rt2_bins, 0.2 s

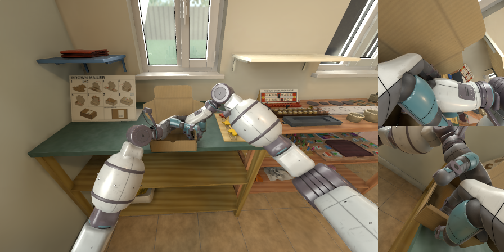R 790 -62 38, 5 -1 -100, 3 100 -1, 4, tips 21 44 153, 29 68 154, 5 69 154. L 789 -61 125, -5 -100 -5, -97 3 26, 116, tips 21 10 153, 30 -126 155, 6 -126 154. Base. Head -3 33. Camera 269 -5 444, 84 -5 -54, -5 -100 0

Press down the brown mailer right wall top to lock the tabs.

0 128 128 127 128 128 128 255 128 128 128 128 128 128 128 128 128 127 126 116 128 134 126 6 128 128 128 128 128 128 128 128 128 128 128 128 128 128
